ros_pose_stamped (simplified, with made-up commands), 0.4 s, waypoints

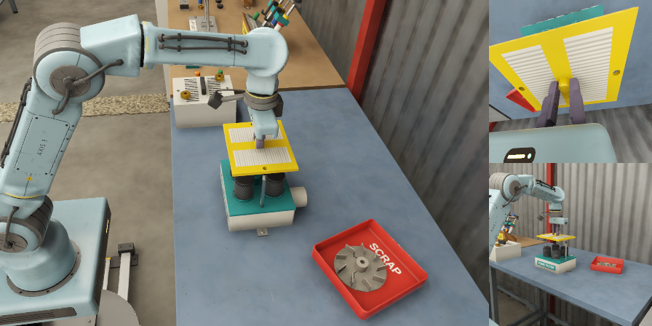R 579 50 196, -1 0 -100, -1 100 0, 16. Base. Camera 437 -581 715, 13 72 -68, 99 -15 3
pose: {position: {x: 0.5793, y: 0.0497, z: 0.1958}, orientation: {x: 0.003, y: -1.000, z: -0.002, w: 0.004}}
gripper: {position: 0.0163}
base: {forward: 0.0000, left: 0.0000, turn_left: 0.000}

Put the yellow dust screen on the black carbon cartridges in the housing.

pose: {position: {x: 0.5795, y: 0.0512, z: 0.1880}, orientation: {x: 0.002, y: -1.000, z: -0.003, w: 0.000}}
gripper: {position: 0.0000}
base: {forward: 0.0000, left: -0.0001, turn_left: 0.000}
